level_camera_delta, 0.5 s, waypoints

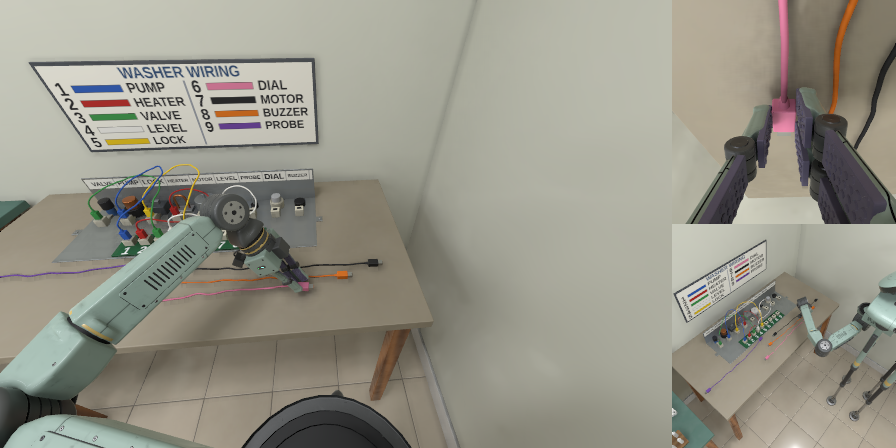R -97 516 362, 45 89 -1, 2 0 100, 17. Base. Head -5 42. Camera 554, 0 67 74, 100 0 0

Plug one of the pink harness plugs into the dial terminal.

R480444517512545549483 B500500500 E499500
